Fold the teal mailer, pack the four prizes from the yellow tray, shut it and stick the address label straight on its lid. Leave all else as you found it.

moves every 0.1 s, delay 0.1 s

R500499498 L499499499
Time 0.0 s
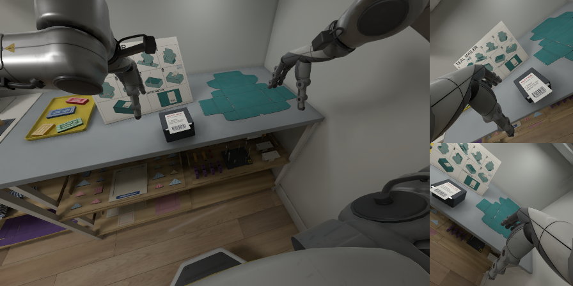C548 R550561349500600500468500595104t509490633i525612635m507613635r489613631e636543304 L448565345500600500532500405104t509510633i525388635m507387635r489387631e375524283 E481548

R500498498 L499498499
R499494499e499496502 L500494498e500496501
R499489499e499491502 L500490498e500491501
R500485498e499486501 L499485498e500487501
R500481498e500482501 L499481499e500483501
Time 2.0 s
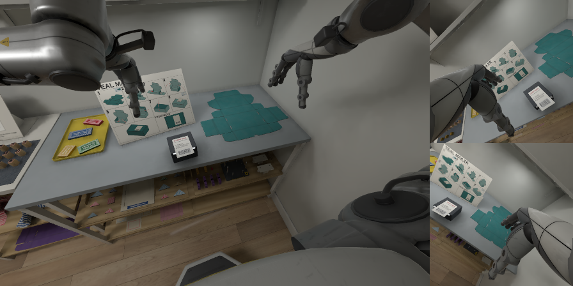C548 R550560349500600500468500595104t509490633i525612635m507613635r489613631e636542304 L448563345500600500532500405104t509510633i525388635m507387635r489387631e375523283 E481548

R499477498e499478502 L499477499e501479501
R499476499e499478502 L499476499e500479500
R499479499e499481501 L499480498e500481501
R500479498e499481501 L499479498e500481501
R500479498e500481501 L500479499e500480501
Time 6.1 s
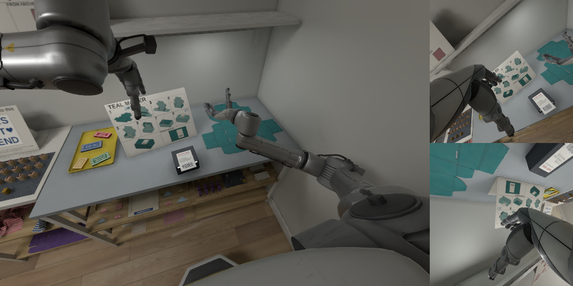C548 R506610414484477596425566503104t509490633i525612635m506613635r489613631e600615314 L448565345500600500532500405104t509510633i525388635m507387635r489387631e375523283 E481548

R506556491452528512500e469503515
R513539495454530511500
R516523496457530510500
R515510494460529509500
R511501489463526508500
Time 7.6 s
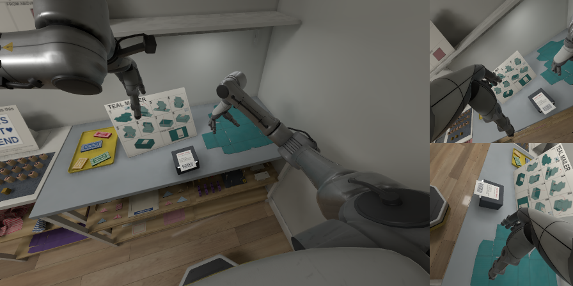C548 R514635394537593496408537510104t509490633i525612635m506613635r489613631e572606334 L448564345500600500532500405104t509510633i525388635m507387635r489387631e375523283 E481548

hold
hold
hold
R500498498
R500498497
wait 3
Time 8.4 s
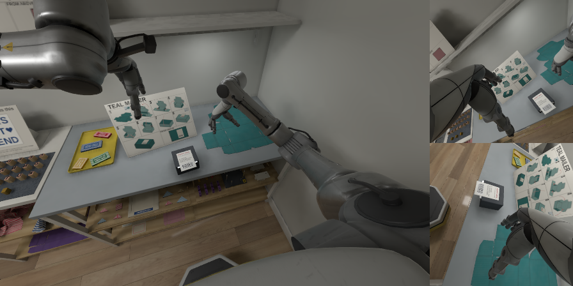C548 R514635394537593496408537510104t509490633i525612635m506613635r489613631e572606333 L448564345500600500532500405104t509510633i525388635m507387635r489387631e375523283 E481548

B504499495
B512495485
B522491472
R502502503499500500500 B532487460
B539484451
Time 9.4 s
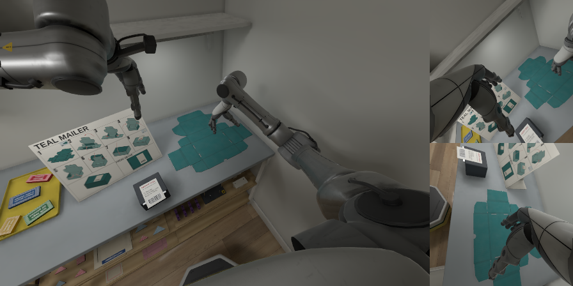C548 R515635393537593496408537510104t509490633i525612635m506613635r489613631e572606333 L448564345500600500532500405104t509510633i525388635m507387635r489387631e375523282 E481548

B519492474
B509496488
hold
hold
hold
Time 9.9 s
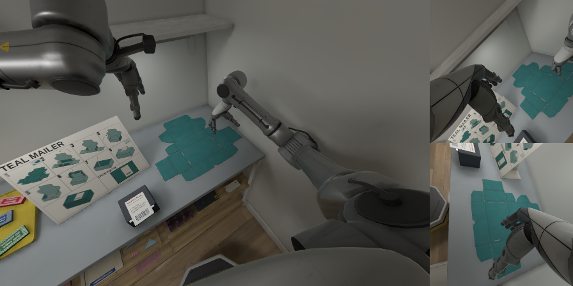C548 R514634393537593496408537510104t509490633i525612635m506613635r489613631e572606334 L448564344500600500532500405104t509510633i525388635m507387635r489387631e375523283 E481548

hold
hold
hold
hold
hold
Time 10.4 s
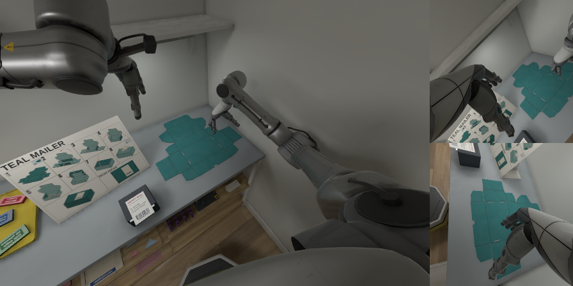C548 R514635393537593496408537510104t509490633i525612635m506613635r489613631e572606333 L448564345500600500532500405104t509510633i525388635m507387635r489387631e375523282 E481548

hold
hold
Rt501511503i501506498m500503500
Rt506539505i502519491m500515498r499507498
Rt513575495i503534479m499529492r497519493
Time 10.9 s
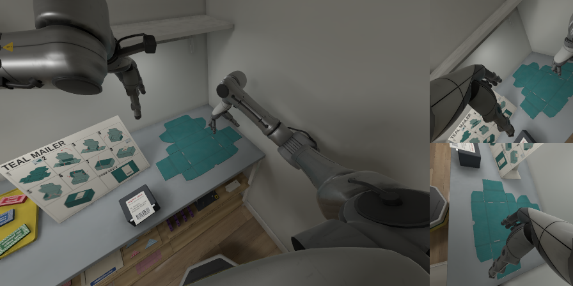C548 R514635394537593496408537510100t511503636i526619632m507618635r488615631e572606334 L448564345500600500532500405104t509510633i525388635m507387635r489387631e375523283 E481548

Rt519597470i503533476m498539483r494535481
Rt516577463i502526477m498535479r494532480
Rr496516488
Ri500505494m500510491r498510490
Rm500504496
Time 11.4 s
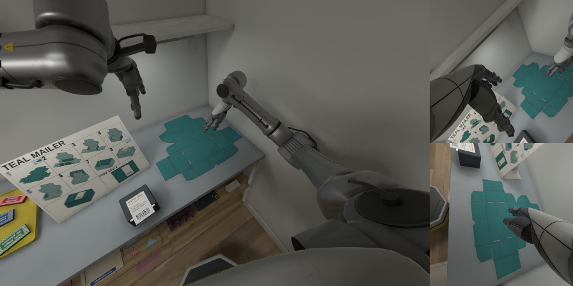C548 R514635394537593496408537510040t530603604i529655605m504663613r482651611e572606334 L448564345500600500532500405104t509510633i525388635m507387635r489387631e375523283 E481548

Ri500500499
Ri500500499 Lt501489503i500494498m500497500
Ri500500499 Lt506461505i502481491m500485498r499493498
Lt513425495i503466479m499471492r497481493
Ri501505494 Lt519403470i503467476m498461483r494465481
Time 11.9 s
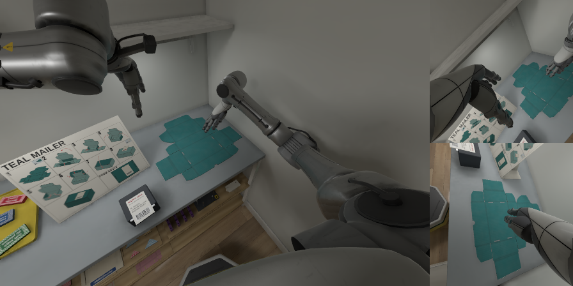C548 R514635394537593496408537510037t530605601i528650611m505666610r481657605e572606334 L448564345500600500532500405093t512486638i526376630m507378635r488383630e375523283 E481548

Ri501505494 Lt516423463i503475477m498464479r494468480
Ri501505494 Lr496484488
Li501494493m500490490r498490490
hold
R500500500 L500501498500501500500i500500499m500499498
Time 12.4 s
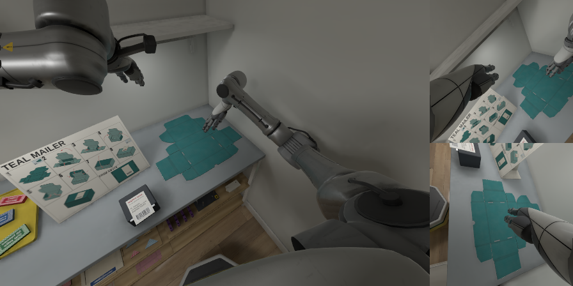C548 R514635394537593496408537510038t530605601i529652608m505666610r481657605e572606334 L448564345500600500532500405038t530396602i529347608m505335611r481346608e375523283 E481548

R500506507500495496500 L499516493497506501500
R499514514501488492500 L497533487493511501500
R497519519501486491500 L495542484492514501500i500499499
R497520519501486491500 L494544484491515501500i500495494
R497522516501487492500 L495543485491515501500
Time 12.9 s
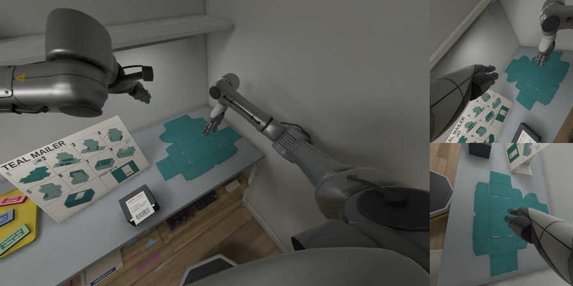C548 R514641401547588503412547495038t530605601i529652608m505666610r481657605e567602337 L447579340497599490516491402037t530395601i529350611m505335610r481343605e372530281 E481548

R498527512501490494500 L497542486492514501500
R499535507501493496500 L497542487492514501500e494521496
R500539502 L497542488491515501500e494520496
R500527500 L497542489491515502500
R500510499 L497542491492514502500
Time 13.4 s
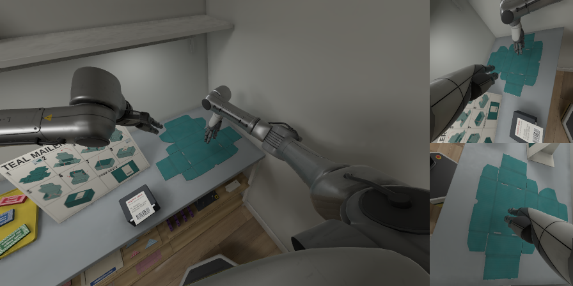C548 R514658406554584509418555484038t530605601i529652608m505666610r481657605e558601339 L445602333490596476489475404038t530395601i528348608m505335610r481343605e367542279 E481548

L497542492492514501500
L497542492492515501500
L497542494492515501500
L498543495492515501500
L499542496492514501500
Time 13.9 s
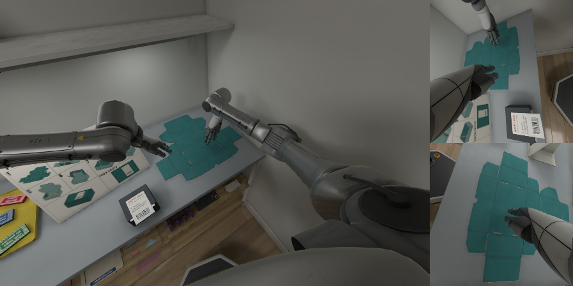C548 R514659406554584510418554484038t530605601i529652608m505666610r481657605e558602338 L443625329479591465464459416038t530395601i528348608m505335610r481343605e368554280 E481548

L499543497492514502500
L500544498493513501500e513520511
L501545498494511501500
L500547498497507501500
L500547498499503500500
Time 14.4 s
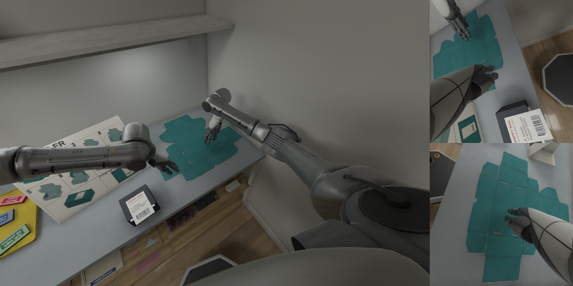C548 R514660406553584510418554484038t530605601i529652608m505666610r481657605e558602338 L442652328467585459447447434038t530395601i528348608m505335610r481343605e374569285 E481548

L500531498
L500511498
L500500499501500500500
hold
R500501499 L500499499
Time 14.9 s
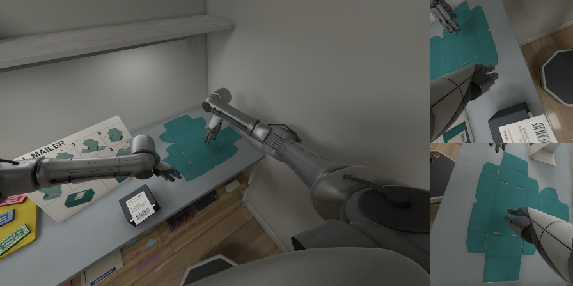C548 R514659406554584510418554484038t530605601i529652608m505666610r481657605e558602338 L442660328467585459446447434038t530395601i528348608m505335610r481343605e376575284 E481548

R500514499 L500501500
R500528498501499500500 L499503501501500500500
R503528499 L499503500
R505519500
R506512500
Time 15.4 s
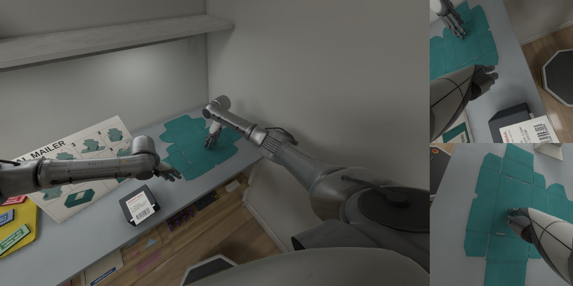C548 R515670407553584511417554484039t530605601i529652608m506667609r481657605e556605336 L441661328467585459446447434038t530395601i528348608m505335610r481343605e376575284 E481548

R506515499
R504514499m499497503
Rm498496505
hold
Rm497496505
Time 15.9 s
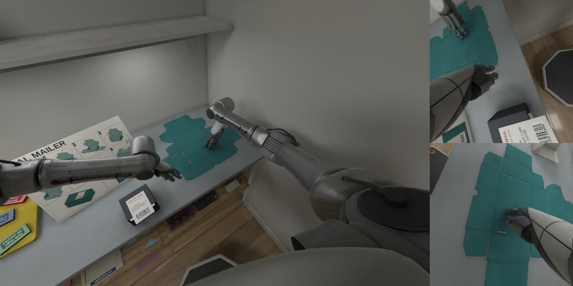C548 R516672409548587511414549484040t530605601i529652608m507669605r481657605e556606337 L441661329467585459446447434038t530395601i528348608m505335610r481343605e375576285 E481548

Rm496495507
Rm496494507
Rm495493508
Rm495494507 L499499500
Rm495492509
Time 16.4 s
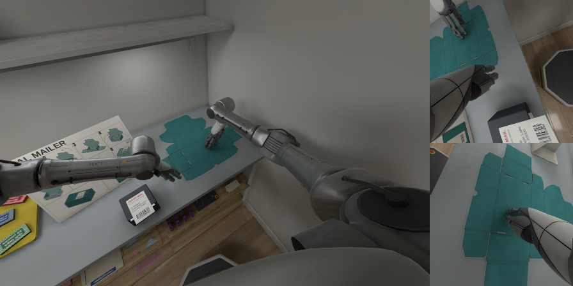C548 R515672408547587511414549484040t530605601i529652608m506668607r481657605e557606337 L441661329467585459446448434038t530395601i528348608m505335610r481343605e375576285 E481548

Rm495491509
Rm495491510
Rm495491510
L500504502499501501500
Rm495490511 L501513504498501502500
Rm495490511 L503519505497500502500
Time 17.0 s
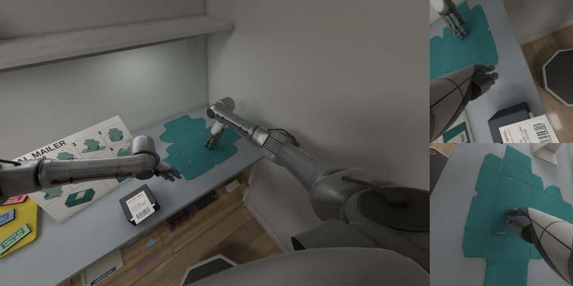C548 R515672408547588511414548483039t530605601i529652608m505668608r481657605e557606337 L441663330466584459446446435038t530395601i528348608m505335610r481343605e377577287 E481548

Rm495489511 L504519504497500502500
L505514504498500502500
Rm494489511 L506506505499500501500
Rm494489512 L507502505
L508502505
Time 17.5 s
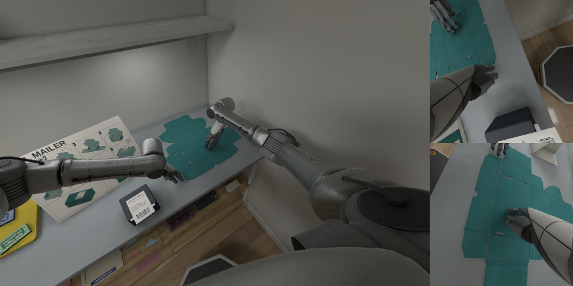C548 R515672408547588511414548483039t530605601i529652608m505667608r481657605e557606337 L443669332464582456448443437038t530395601i528348608m504335611r481343605e382580290 E481548

Rm495488512 L506504504502500498500m501500500
Rm495489511 L501510499507500494500m501499499
Rm495489511 L496515495512500490500
Rm495488512 L495516493513501489500m502495495
R503509498 L496515494513501488500m502494494
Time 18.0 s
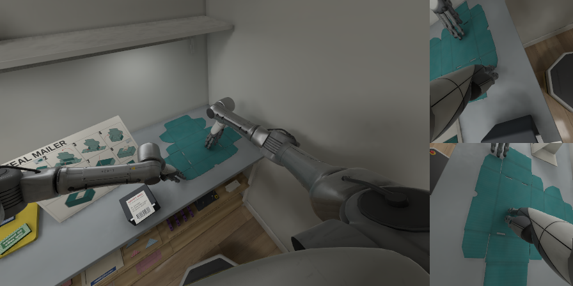C548 R515672409547588511414548483039t530605601i529652608m505666609r481657605e557606337 L444673332473591468443459429035t530395601i528348608m504340616r481343605e375587280 E481548

L498513496514501488500m502493493
L501509498514501489500m502492492
Rm495487512 L503503500512500490500m502491491
L507496503509500492500m502492491
L509489506506501495500m502495494e498500497
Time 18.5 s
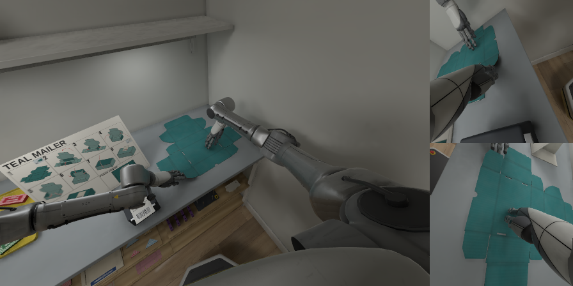C548 R515672408547588511414548483039t530605601i529652608m504666609r481657605e557606337 L445678332492599490438487423038t530395601i528348608m505334610r481343605e369597264 E481548

L512484509501501499500e502492511
Rm496487513 L516480512497500502500m501498497e509487525
L521481514494500505500m500498497
L525484517492500507500m500497495
Rm497487513 L527490520491500507500m500497495
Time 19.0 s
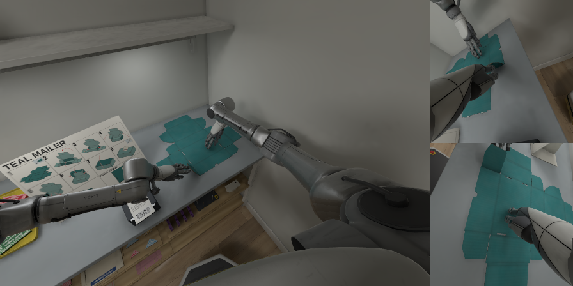C548 R515672408547588511414548483039t530605601i529652608m504666609r481657605e557606337 L451670337491599489437486423039t530395601i528348608m506333608r481343605e372593272 E481548

L528497521491500507500
L525505519492501506500m499498496
L520511515495501505500m499498497
L514515511497500503500m499499499
L510518508m500500501
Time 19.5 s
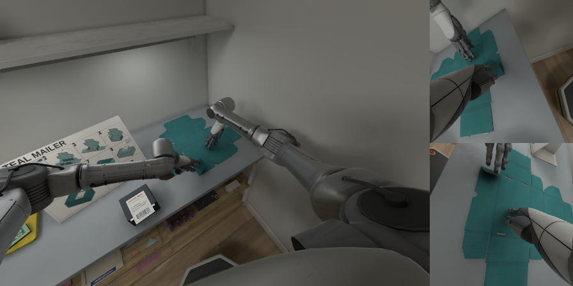C548 R515672408546588511414548483039t530605601i529652608m505666609r481657605e557606337 L464670345479595475440467427041t530395601i528348608m505329602r481343605e389589291 E481548

Rm497486514 L504509503499500502500m500501503
L493486495497500503500m500501502e496485505
L485470489496500503500m500503504
L479468486495500504500m500506507
L475473484495500504500
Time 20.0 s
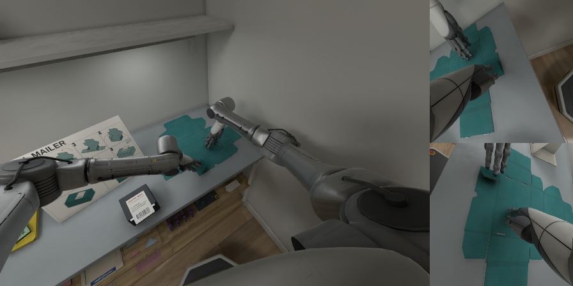C548 R515672408546588511414548483039t530605601i529652608m505666610r481657605e557606337 L463668345476592471441462429040t530395601i528348608m505330605r481343605e390585294 E481548

L471479482494500504500
L475487483495500504500m500500501
L486493490
Rm497486513 L496498497498500501500
hold
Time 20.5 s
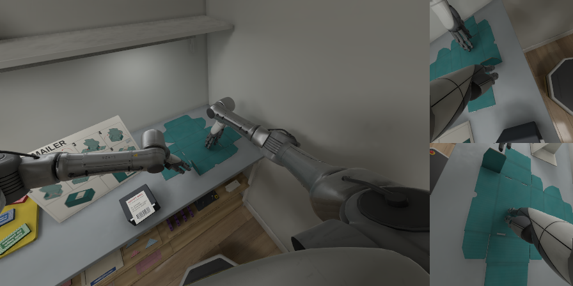C548 R515671408547588511414548483039t530605601i529652608m505666610r481657605e557606337 L451659337470589465444454431038t530395601i528348608m505334610r481343605e382577291 E481548

hold
Rm497485513
L498500502
L487502511499499501500
Rm497484515 L474504523
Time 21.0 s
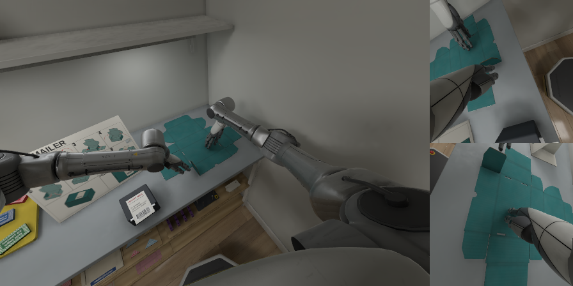C548 R515672408546588511414548483038t530605601i529652608m505666609r481657605e557606337 L451659337470588463444453432038t530395601i528348608m505334610r481343605e382577291 E481548

L466506529498498501500
L465506529498498502500e503494504
L466505529499498502500
L467505529499498502500
L466505529499498502500
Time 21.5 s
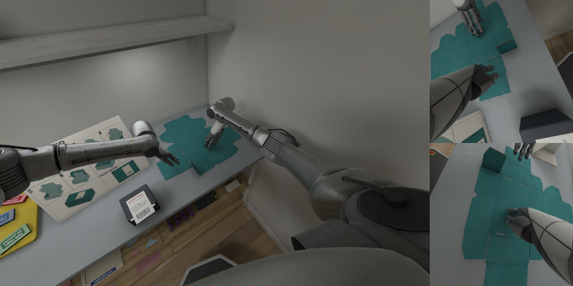C548 R515672408546588511414548483038t530605601i529653608m505665610r481657605e557606337 L435662351469586459447449432038t530395601i528348608m505334610r481343605e383574292 E481548

Rm497484515 L467505529499499501500
L470507527499499502500
L475509524498499502500
L485513518498499502500
L495515512498500503500
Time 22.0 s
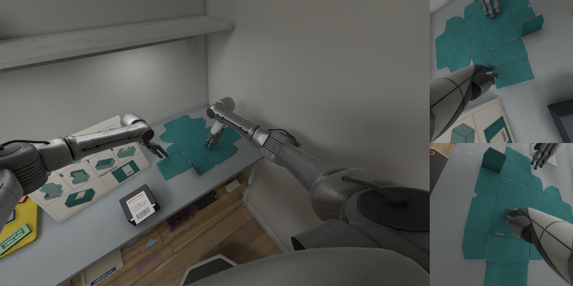C548 R515672408546588511414548483038t530605601i529653608m505665610r481657605e558606337 L417666366468583454451444433038t530395601i528348608m505334610r481343605e392578298 E481548

L503511508
L507505506
L508503505500500501500m500499498
Rm498485515 L509503505500500500500
L505508501505500497500m500498496
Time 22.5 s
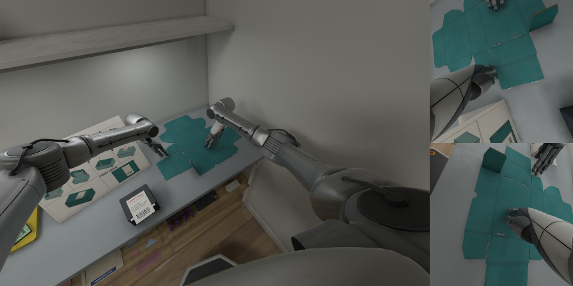C548 R515672408547588511414548483038t530605601i529653608m504665610r481657605e557606337 L418669371467582454452443433037t530395601i528348608m504337613r481343605e398580301 E481548

Rm498485515 L500514495510500492500m500497495e475506483
L496517492513501490500m501493493
Rm498486513 L497516493514501489500m501492492
Rm498486513 L499514494514500489500m501492492
Rm498486513 L501512496515500489500m502493492
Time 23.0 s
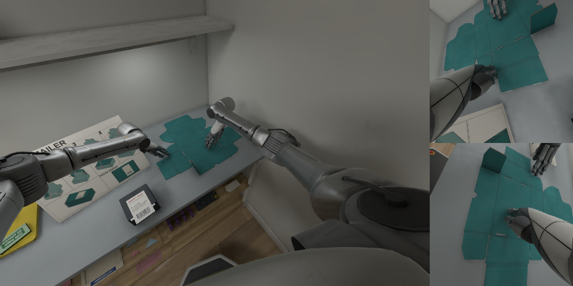C548 R515671408546588511414548483038t530605601i529653608m504665612r481657605e558606337 L418675370479593471446464424036t530395601i528347608m504339615r481343605e385583291 E481548

L504507499514501490500m502492491
L507500501512501491500m503492490
Rm498487512 L510493504508501493500m503492490
L511486507m502495493
L515481510498500501500m501496495
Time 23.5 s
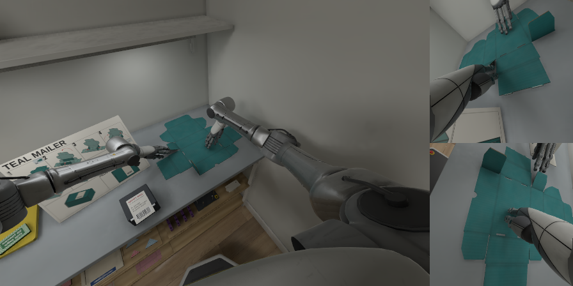C548 R515671408546588511414548483038t530605601i529653608m504664612r481657605e558606337 L420677371495600493442492419040t530395601i528347608m505331606r481343605e377589280 E481548

Rm499488511 L519479512495500504500m501497496
Ri500500499 L523482516492500506500m500500499
L526488519491500506500i500500499m500499499
Ri500500499m499488511 L527495520491500506500m500501502
Ri500504495m499489511 L527501520491500506500m500502502
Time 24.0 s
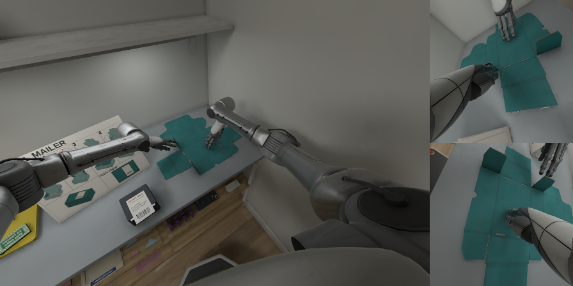C548 R515671408546588511414548484037t530605601i528650610m504665611r481657605e558606337 L429668377488598483443480420040t530395601i528348608m506330604r481343605e386584291 E481548

Rm499489511 L523508517493500506500i501496495m499503504
L518514513496501504500
Ri501504495m499488511 L512518509498501503500
L507516506499500502500m500502502
L498498499498500502500i500496495e508495505
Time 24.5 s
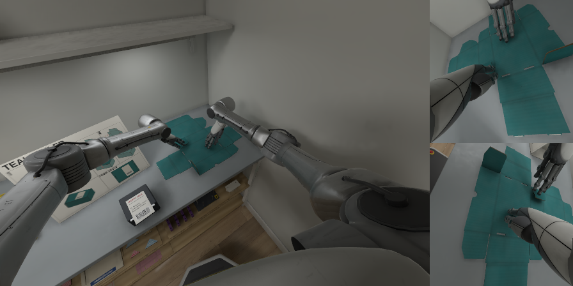C548 R515671408546588511414548484038t530605601i528651609m505665610r481657605e557606337 L440674385480594472445466424038t530395601i529349609m504333608r481343605e410587303 E481548

L489478491496500503500m500502502
L481469487494500504500
L477470484494500504500
L473476481494500504500
L471482479494500504500
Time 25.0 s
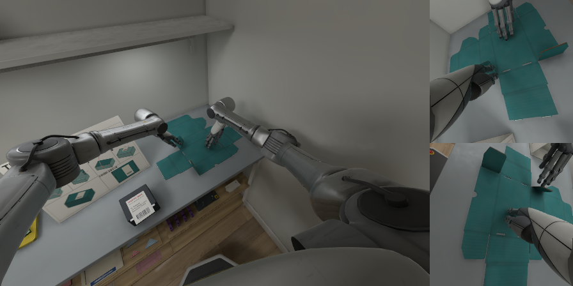C548 R515672408546588511414548484038t530605601i529652609m505665610r481657605e557606336 L433664380476591467447459426038t530395601i528348608m505334610r481343605e400578302 E481548

L480490485
L491497494
hold
L500500500
hold
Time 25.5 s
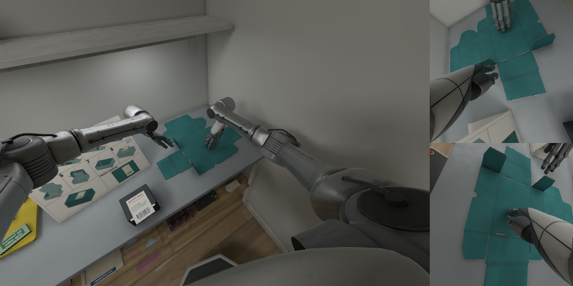C548 R515672408547588511414548484038t530605601i529652609m505665610r481657605e558606337 L425659374473588462448453428038t530395601i528348608m505335610r481343605e393575299 E481548

hold
L486499484498504501500
L473499468498508502500e470492482
Rm498488512 L467500460498509502500e464489477
L469501459497509501500e467492475
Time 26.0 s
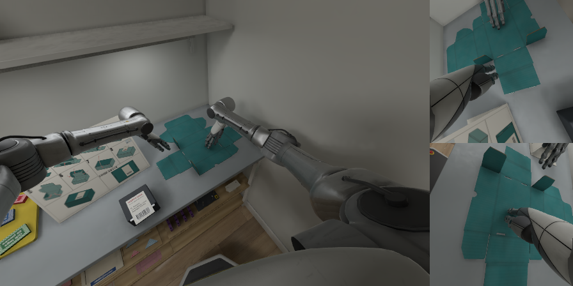C548 R515672408546588511414548484038t530605601i529652609m505665610r481657605e557606336 L419659368469587463445451432038t530395601i528348608m505335610r481343605e386573295 E481548

L475504458496507501500
Rm499489511 L483507458496504502500
L493513460497501503500
L500517464497499502500
L504520475496499502500
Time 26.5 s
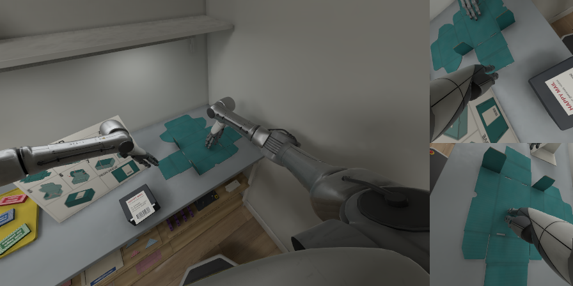C548 R515671408547588511414548484038t530605601i529652609m504665610r481657605e558606337 L408661347462585463440447440038t530395601i528348608m505335610r481343605e371570282 E481548

L506520488496499503500
Rm499489511 L508514498
L509505504
L508501506
L507502505500500499500
